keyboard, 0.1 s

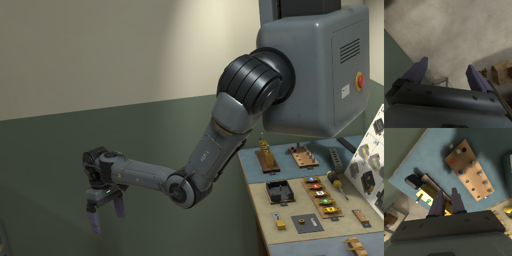R 309 656 1950, 0 100 -1, 88 0 -48, 20. L -348 683 1333, 0 100 0, -59 0 -81, 94. Camera 777, -4 29 96, 99 12 0

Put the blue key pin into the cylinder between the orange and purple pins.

R> d14 f15 s1
